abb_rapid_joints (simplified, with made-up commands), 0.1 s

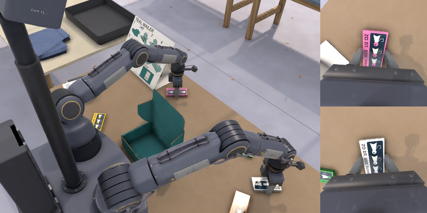R joints 11 68 -15 52 -6 54 24, 619 -359 16, 0 0 -100, -60 -80 0, 57. L joints 3 76 -24 42 4 60 -45, 656 294 16, 0 0 -100, -58 -82 0, 57. Torso joints 575. Base. Camera -96 -626 1098, 40 58 -71, 82 -58 0
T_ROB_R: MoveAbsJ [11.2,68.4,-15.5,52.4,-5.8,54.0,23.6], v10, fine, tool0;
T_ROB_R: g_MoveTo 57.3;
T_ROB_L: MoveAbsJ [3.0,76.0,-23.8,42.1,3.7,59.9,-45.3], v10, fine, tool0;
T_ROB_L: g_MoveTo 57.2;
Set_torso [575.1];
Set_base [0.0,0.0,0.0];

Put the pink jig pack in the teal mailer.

T_ROB_R: MoveAbsJ [11.2,68.7,-15.5,52.1,-5.8,53.9,23.7], v20, fine, tool0;
T_ROB_R: g_MoveTo 51.9;
T_ROB_L: MoveAbsJ [3.3,76.3,-23.8,41.9,3.7,59.8,-45.4], v30, fine, tool0;
T_ROB_L: g_MoveTo 51.9;
Set_base [-0.1,0.0,0.0];
